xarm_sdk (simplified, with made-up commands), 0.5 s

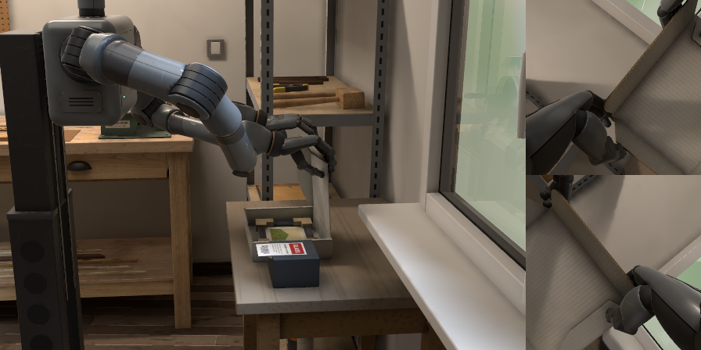R 620 -31 228, 61 -4 -79, 76 30 58, 5, tips 16 36 121, 25 60 122, 6 55 123, -14 58 121. L 588 205 235, 59 18 -78, -80 11 -58, 41, tips 16 -18 123, 26 -75 125, 6 -75 125, -15 -75 121. Base. Camera 445 -1736 699, 1 96 -27, 100 -1 0
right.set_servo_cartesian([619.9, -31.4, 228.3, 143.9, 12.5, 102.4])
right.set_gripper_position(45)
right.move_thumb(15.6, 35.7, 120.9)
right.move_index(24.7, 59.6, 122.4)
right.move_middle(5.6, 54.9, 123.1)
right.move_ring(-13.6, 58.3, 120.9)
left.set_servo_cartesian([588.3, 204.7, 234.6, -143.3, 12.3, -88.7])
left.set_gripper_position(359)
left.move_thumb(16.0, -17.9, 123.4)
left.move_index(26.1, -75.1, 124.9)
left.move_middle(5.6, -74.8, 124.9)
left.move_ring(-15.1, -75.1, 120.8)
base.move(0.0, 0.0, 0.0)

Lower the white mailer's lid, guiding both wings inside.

right.set_servo_cartesian([619.2, -31.8, 228.1, 143.7, 12.6, 102.5])
right.set_gripper_position(0)
right.move_thumb(16.4, 50.6, 116.5)
right.move_index(24.7, 51.2, 120.7)
right.move_middle(5.6, 43.2, 120.1)
right.move_ring(-13.4, 53.1, 120.9)
left.set_servo_cartesian([582.1, 190.2, 235.5, -143.3, 12.1, -88.6])
left.set_gripper_position(331)
left.move_thumb(18.4, -20.6, 123.2)
left.move_index(26.3, -75.1, 125.1)
left.move_middle(5.6, -74.9, 124.8)
left.move_ring(-15.4, -74.8, 120.8)
